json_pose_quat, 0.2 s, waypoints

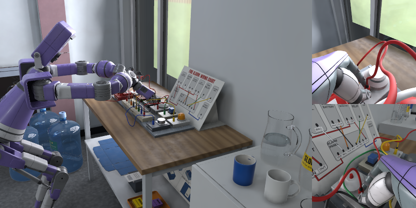R 734 -213 872, 48 19 -86, 34 -94 -1, 0, tips 15 37 124, 16 59 126, 7 45 63, -10 43 56. L 734 82 874, 48 -18 -86, -34 -94 1, 0, tips 15 -36 124, 17 -58 125, 7 -45 63, -10 -43 56. Base. Camera -52 -1826 1552, 42 84 -36, 90 -44 1
{"right": {"position": [0.734, -0.213, 0.872], "rotation": [0.052, -0.949, -0.166, -0.264], "gripper": 0.000, "thumb": [0.015, 0.037, 0.124], "index": [0.016, 0.059, 0.126], "middle": [0.007, 0.045, 0.063], "ring": [-0.010, 0.043, 0.056]}, "left": {"position": [0.734, 0.082, 0.874], "rotation": [0.050, 0.950, -0.167, 0.261], "gripper": 0.000, "thumb": [0.015, -0.036, 0.124], "index": [0.017, -0.058, 0.125], "middle": [0.007, -0.045, 0.063], "ring": [-0.010, -0.043, 0.056]}, "base": [0.000, 0.000, 0.000]}

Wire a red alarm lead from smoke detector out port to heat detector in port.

{"right": {"position": [0.734, -0.213, 0.871], "rotation": [0.055, -0.949, -0.165, -0.263], "thumb": [0.016, 0.046, 0.121], "index": [0.018, 0.049, 0.122], "middle": [0.007, 0.045, 0.064], "ring": [-0.010, 0.043, 0.057]}, "left": {"position": [0.734, 0.081, 0.874], "rotation": [0.050, 0.950, -0.168, 0.259], "thumb": [0.016, -0.044, 0.122], "index": [0.017, -0.050, 0.123], "middle": [0.007, -0.045, 0.064], "ring": [-0.010, -0.043, 0.057]}}
